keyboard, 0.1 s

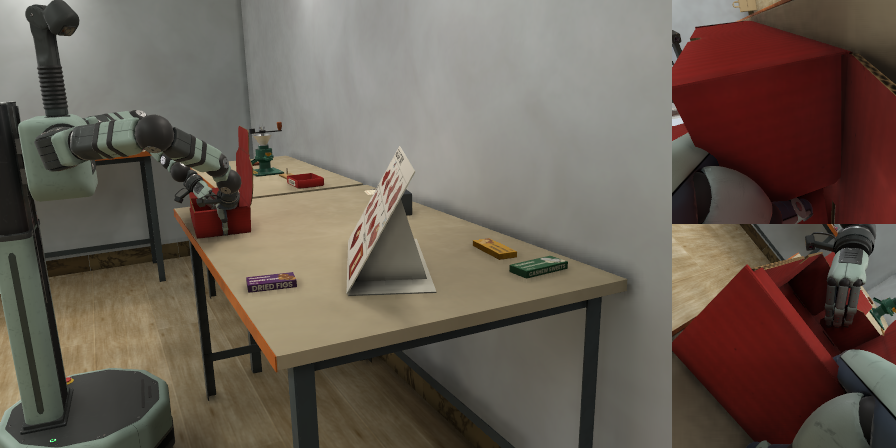R -363 452 1787, -4 99 10, -29 -11 95, 16, tips 13 19 105, 17 48 105, 4 48 104, -11 48 102. L -417 440 2020, 71 69 14, -25 5 97, 0, tips 13 -34 104, 18 -44 106, 4 -44 104, -10 -44 102. Base. Camera 470, -1 25 97, 100 5 0

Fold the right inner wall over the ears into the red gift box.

R> k1 z3 thumb 0 2 0 index 1 1 0
